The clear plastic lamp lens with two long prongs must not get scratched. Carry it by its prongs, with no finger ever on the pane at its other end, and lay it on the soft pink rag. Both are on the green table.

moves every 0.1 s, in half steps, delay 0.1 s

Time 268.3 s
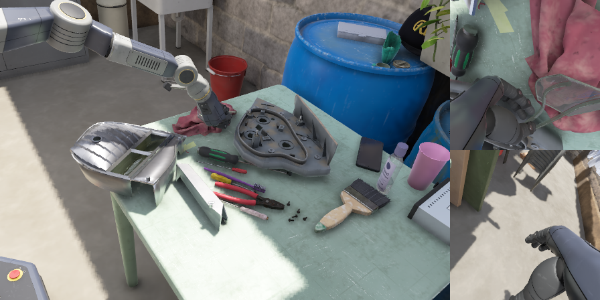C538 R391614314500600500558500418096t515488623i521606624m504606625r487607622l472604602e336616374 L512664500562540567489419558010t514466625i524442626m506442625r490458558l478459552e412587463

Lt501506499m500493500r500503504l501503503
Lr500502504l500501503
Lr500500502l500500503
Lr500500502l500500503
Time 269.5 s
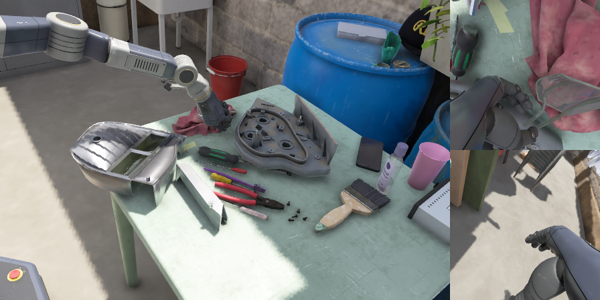C538 R391614314500600500558500418096t515488623i521606624m504606625r487607622l472604602e336616374 L511664500562541567490419558027t515474624i524432626m506432625r490460566l479461560e409595463

Le496534488
Le496532486
Le500532483
Le500532481
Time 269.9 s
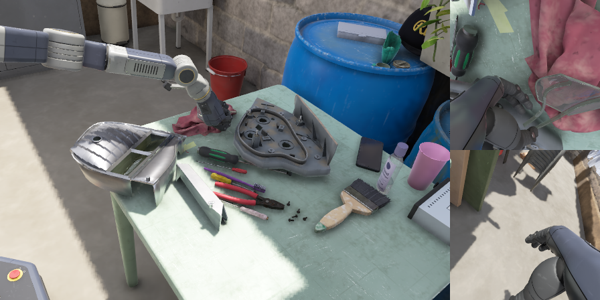C538 R391614314500600500558500418096t515488623i521606624m504606625r487607622l472604602e336616374 L511664500562541567490419558027t515474624i524432626m506432626r490460566l479461560e408602460

Le503530480
Le504528478
Le506526477
Le506526477
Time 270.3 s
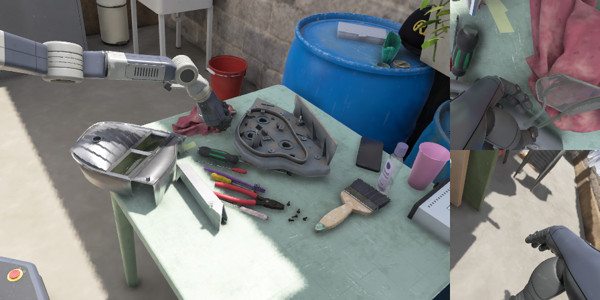C538 R391614314500600500558500418096t515488623i521606624m504606625r487607622l472604602e336616374 L511664500562541567490419558027t515474624i524432626m506432626r490460566l479461560e408609456

Le509524475
Le511522474
L498496499e512518472
Le514516473
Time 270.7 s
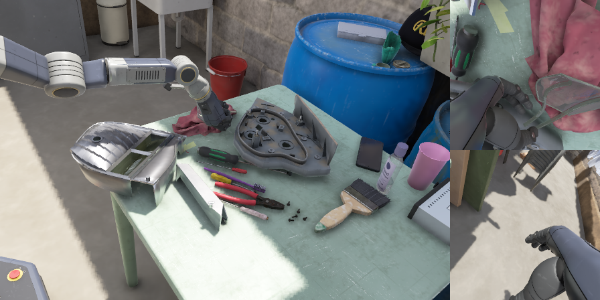C538 R391614314500600500558500418096t515488623i521606624m504606625r487607622l472604602e336616374 L511664500562541567490420558027t515474624i524432626m506432626r490460566l479461560e410614451

Le514514473
Le514514473
Le516510472
Le518508473
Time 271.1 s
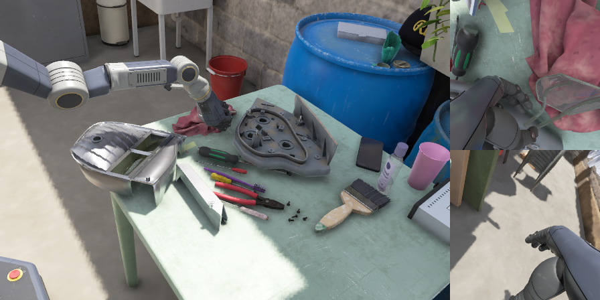C538 R391614314500600500558500418096t515488623i521606624m504606625r487607622l472604602e336616374 L511664500562541567490420558027t515474624i524432626m506432626r490460566l479461560e412617445

Le518506473
Le518504473
Le520502473
L494496498e515502476
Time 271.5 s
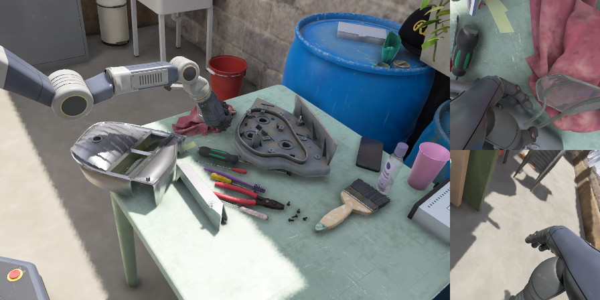C538 R391614314500600500558500418096t515488623i521606624m504606625r487607622l472604602e336616374 L511664500562541567490420558027t515474624i524432626m506432626r490460566l479461560e416619438

L491492490e502510482
L488484481
L483474471
L477462462
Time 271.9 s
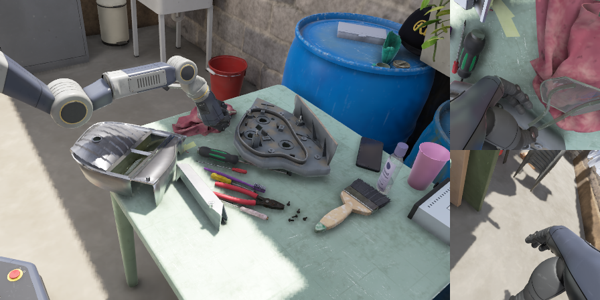C538 R391614314500600500558500418096t515488623i521606624m504606625r487607622l472604602e336616374 L509661496562540567490419558027t515474624i524432626m506432626r490460566l479461560e414623434

L475448457
L475434457
L479422463
L485420471
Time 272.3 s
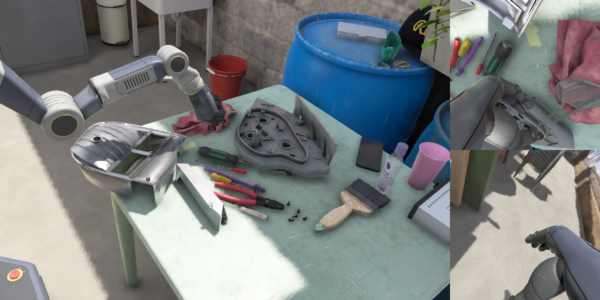C538 R391614314500600500558500418096t515488623i521606624m504606625r487607622l472604602e336616374 L505650488562540567489419558027t515474624i524432626m506432626r490460566l479461560e411627431

L490430481
L493444491
L497458497
L499472497
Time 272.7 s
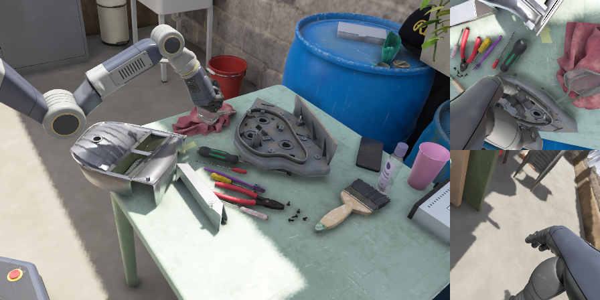C538 R391614314500600500558500418096t515488623i521606624m504606625r487607622l472604602e336616374 L503635484562540567489419558027t515474624i524432626m506432626r490460566l479461560e413626431

hold
hold
L497498501
hold
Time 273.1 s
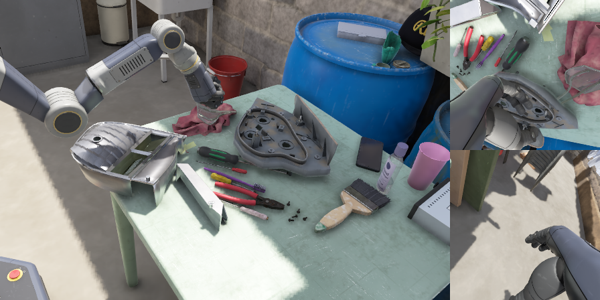C538 R391614314500600500558500418096t515488623i521606624m504606625r487607622l472604602e336616374 L503634484562540567490419558027t515474624i524432626m506432626r490460566l479461560e413625431

hold
hold
hold
hold
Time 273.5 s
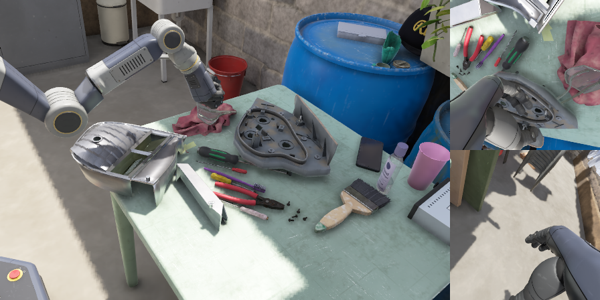C538 R391614314500600500558500418096t515488623i521606624m504606625r487607622l472604602e336616374 L503634484562540567489419558027t515474624i524432626m506432626r490460566l479461560e413625431

hold
hold
hold
hold
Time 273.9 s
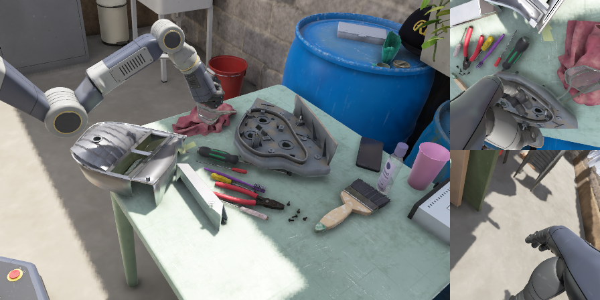C538 R391614314500600500558500418096t515488623i521606624m504606625r487607622l472604602e336616374 L503634484562540567489419558027t515474624i524432626m506432626r490460566l479461560e413625431

done
